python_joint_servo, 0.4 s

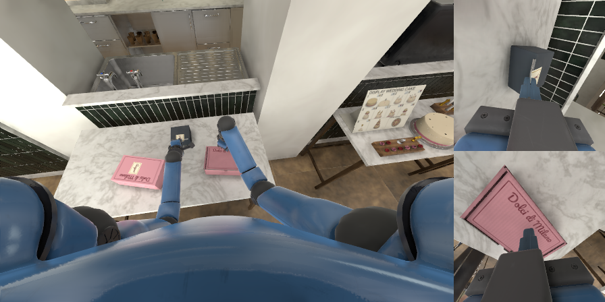R joints -27 23 84 -1 -104 -32, 529 3 135, 5 0 -100, 85 -52 5, 0. L joints 7 0 89 -5 -33 97, 609 291 85, 81 15 -57, 56 11 82, 0. Torso joints 757. Base. Head 0 60. Camera 97 0 866, 50 0 -87, 0 -100 0
right.servo_j([-0.464, 0.398, 1.470, -0.025, -1.820, -0.562])
right.gripper.move(0.000)
left.servo_j([0.121, -0.008, 1.552, -0.092, -0.580, 1.685])
left.gripper.move(0.000)
torso.move(0.757)
base.move(0.000, 0.000, 0.000)
head.move(0.001, 1.052)

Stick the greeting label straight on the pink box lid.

right.servo_j([-0.465, 0.395, 1.477, -0.025, -1.822, -0.562])
left.servo_j([0.120, -0.034, 1.634, -0.084, -0.638, 1.679])
head.move(-0.002, 1.051)
